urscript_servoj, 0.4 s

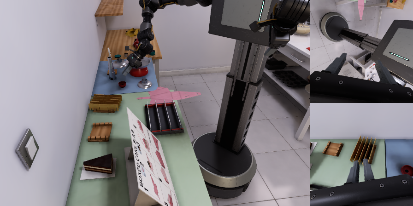R joints 29 80 -76 113 3 -50 -76, 453 -551 220, 66 -30 -69, -42 -91 0, 13. L joints 122 39 -110 108 -71 68 -74, 376 201 567, -61 -35 -71, -61 -35 70, 80. Torso joints 915. Base. Camera 1206 404 851, -59 -55 -59, -67 74 -3
servoj([0.5090, 1.4025, -1.3322, 1.9750, 0.0446, -0.8730, -1.3322]) # right
rq_move(225) # right
servoj([2.1309, 0.6744, -1.9206, 1.8903, -1.2357, 1.1824, -1.2889]) # left
rq_move(69) # left
set_torso([0.915])
set_base([0.000, 0.000, 0.0000])

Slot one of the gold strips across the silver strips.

servoj([0.6573, 1.2606, -1.2463, 1.6813, -0.3735, -0.9339, -0.9382]) # right
servoj([2.1309, 0.6730, -1.9216, 1.8882, -1.2364, 1.1835, -1.2906]) # left
set_base([0.000, 0.000, -0.0005])
